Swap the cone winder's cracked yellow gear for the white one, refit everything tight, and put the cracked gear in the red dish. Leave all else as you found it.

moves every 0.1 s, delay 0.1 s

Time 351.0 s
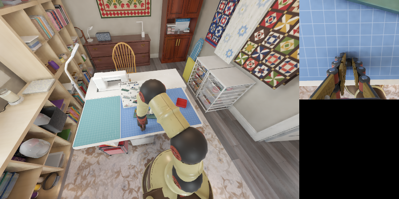C550 R489741354500600500598499519014e509576319

R500482508500503501500
R500475517500506500500
R499471530499510500500
R498472540499513500500
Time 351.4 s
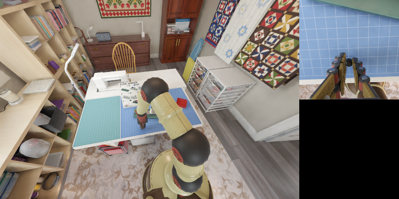C550 R489734357500600501599500515014e511572317

R497475547500516500500
R497479549500516500500
R498482550500516500500
R498484550501517500500
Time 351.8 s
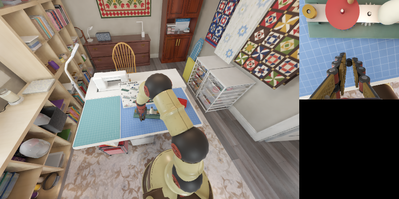C550 R488724375500600499600500495014e514570320

R498489548501516500500
R498495543501515500500
R499504531501511500500
R500510518501506500500
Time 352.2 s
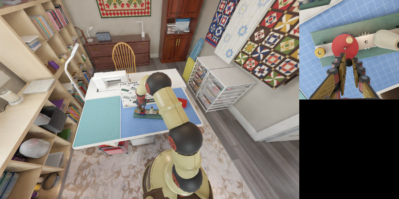C550 R487719394500600499596500473013e515575328

R500508507501502500500
hold
hold
hold
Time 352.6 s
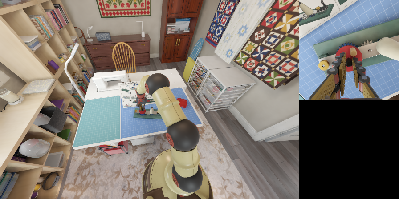C551 R487721399500600499594500467013e514578331

hold
R501502500
R501503499
R501504499
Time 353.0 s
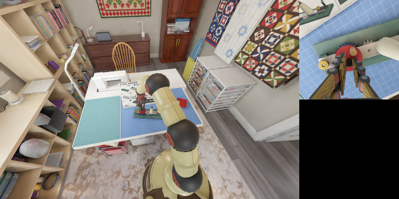C550 R487722399500600499594500467013e514578331

R501505499
R501506499
R501506499
R501506499
